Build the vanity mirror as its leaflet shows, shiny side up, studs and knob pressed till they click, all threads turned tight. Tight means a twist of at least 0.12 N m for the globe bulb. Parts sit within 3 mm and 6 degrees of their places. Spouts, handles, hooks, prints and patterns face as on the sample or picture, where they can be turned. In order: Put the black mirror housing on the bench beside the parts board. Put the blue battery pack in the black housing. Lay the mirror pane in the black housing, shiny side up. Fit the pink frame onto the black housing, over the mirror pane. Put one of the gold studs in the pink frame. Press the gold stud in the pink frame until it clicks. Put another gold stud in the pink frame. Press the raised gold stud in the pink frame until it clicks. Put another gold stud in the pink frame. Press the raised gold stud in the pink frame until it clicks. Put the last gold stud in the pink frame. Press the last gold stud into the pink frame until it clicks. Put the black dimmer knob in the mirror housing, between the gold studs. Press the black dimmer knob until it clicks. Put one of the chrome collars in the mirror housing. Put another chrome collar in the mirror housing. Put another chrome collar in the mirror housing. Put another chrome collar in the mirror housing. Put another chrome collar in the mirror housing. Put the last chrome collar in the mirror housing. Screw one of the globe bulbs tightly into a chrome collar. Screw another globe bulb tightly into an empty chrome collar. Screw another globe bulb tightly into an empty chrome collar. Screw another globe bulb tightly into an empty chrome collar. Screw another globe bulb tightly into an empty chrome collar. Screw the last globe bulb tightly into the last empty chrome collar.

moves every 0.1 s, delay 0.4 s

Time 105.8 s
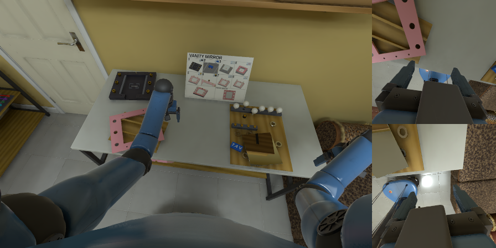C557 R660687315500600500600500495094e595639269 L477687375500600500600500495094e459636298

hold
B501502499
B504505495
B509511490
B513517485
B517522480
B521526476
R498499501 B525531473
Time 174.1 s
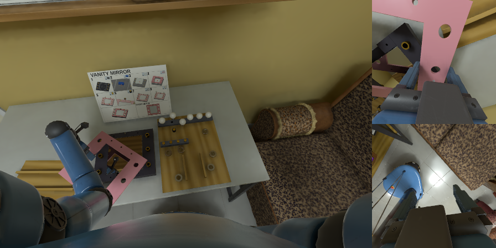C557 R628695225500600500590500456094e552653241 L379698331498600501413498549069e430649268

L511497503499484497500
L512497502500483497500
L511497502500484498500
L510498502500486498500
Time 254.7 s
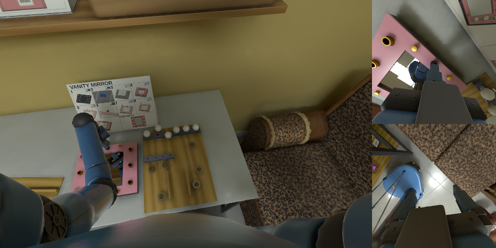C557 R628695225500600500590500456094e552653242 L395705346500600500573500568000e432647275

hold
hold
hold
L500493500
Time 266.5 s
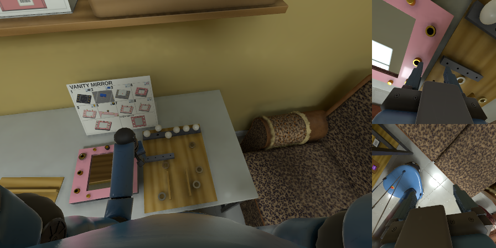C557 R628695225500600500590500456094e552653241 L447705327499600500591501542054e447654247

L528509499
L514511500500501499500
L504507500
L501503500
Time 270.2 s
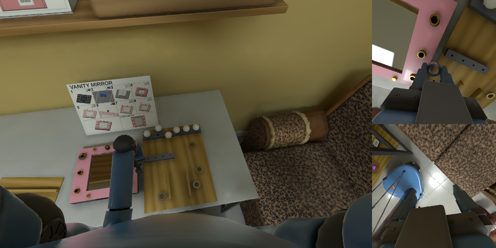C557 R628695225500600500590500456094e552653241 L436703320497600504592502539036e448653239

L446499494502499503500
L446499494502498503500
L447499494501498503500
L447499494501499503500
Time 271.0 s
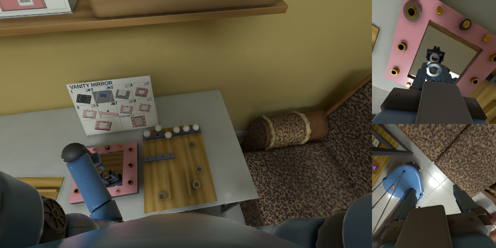C557 R628695225500600500590500456094e552653241 L389702314491599509591505542036e446653248

L488511499
L496508500500500501500
hold
hold
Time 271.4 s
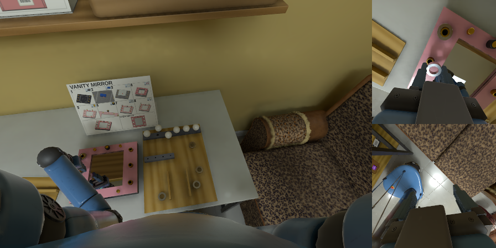C557 R628695225500600500590500456094e552653241 L372703311489599510590506543036e440653253

hold
L500504501
L500508501501500500500
L500507501
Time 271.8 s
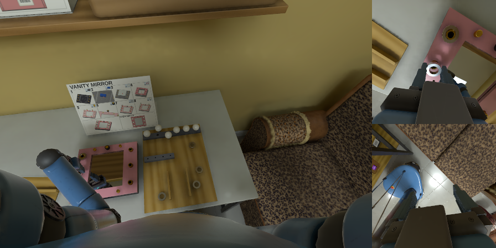C557 R628695225500600500590500456094e552653241 L370706311488599510590506543036e438653253

L500504501
L499501501
L498502502500500500500
L497502503
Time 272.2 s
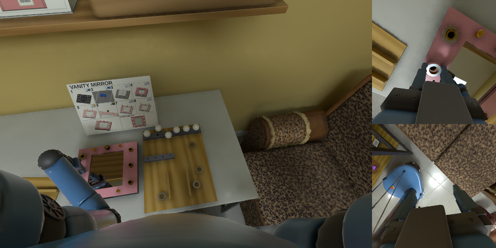C557 R628695225500600500590500456094e552653241 L371708312488599511590506543036e438653253

L497502502
L498502501498500497500
L499503501495500495500
L500504501494500493500
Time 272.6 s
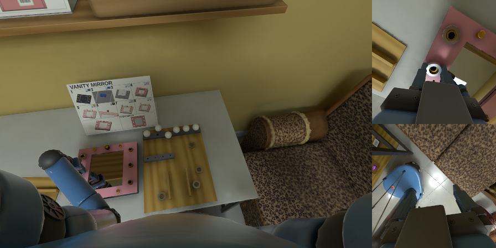C557 R628695225500600500590500456094e552653241 L370709312488599510590506543036e437653254

L501504500494500492500
L500502500496500495500
L500500500
hold
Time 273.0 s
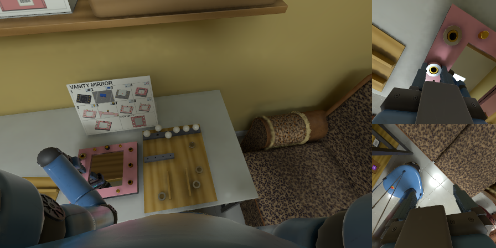C557 R628695225500600500590500456094e552653241 L370710312494600505590503543036e434652257

hold
L500499500500500500514
L500500500
hold
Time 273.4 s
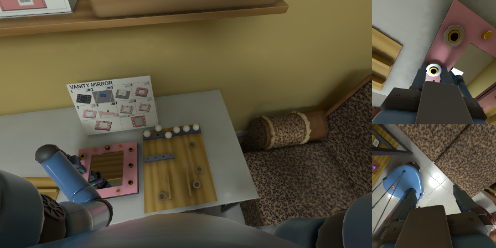C557 R628695225500600500590500456094e552653241 L370711312500600500590500543036e431651260

hold
hold
hold
hold
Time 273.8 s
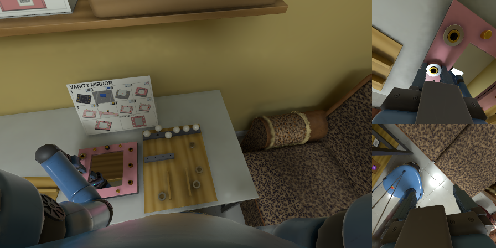C557 R628695225500600500590500456094e552653241 L370711312500600500590500543036e431651260

hold
L500493500
L501485500500500500504
L507477499500497500500
L516473499500493500500
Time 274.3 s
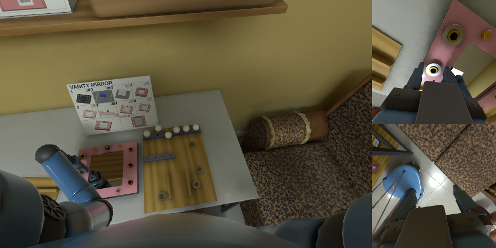C557 R628695225500600500590500456094e552653241 L370711312500600500590500543050e431651260

L531484499500488500500
L543498498500484500500
L550504497500482499500
L552504496500482499500
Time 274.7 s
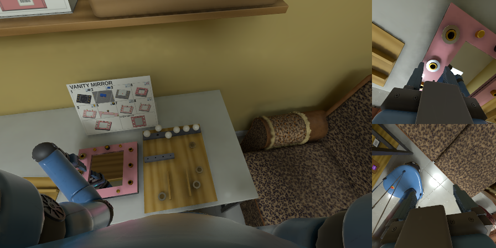C557 R628695225500600500590500456094e552653241 L372703312500600500589500546050e433651258

L552504495500483500500
L552504494500484500500
L552504493500485499500
L551504492500486499500
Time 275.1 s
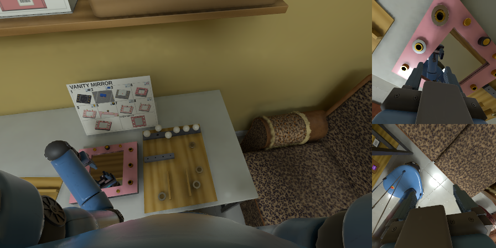C557 R628695225500600500590500456094e552653241 L391702311500600500575500566054e444653249

L551504490500486499500
L552504489500486499500
L551503487500486499500
L550503485500487500500
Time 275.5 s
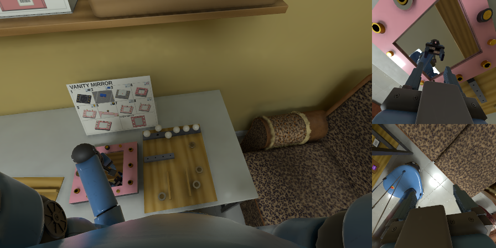C557 R628695225500600500590500456094e552653241 L414703308499600500557500582054e452653236

L550504483500487500500
L549504481500487499500
L548503479500486499500
L547504478501486499500
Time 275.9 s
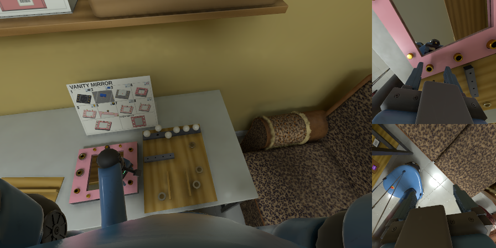C557 R628695225500600500590500456094e552653241 L437705303499600500538501593054e450651223

L543505477500487499500
L537506478500488499500
L524509486500492499500
L512512493500496499500
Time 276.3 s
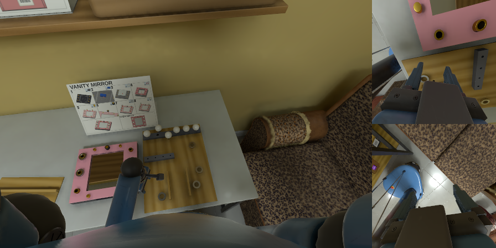C557 R628695225500600500590500456094e552653241 L458706294499600500518500598054e438648216

L505508498
hold
hold
L500504500
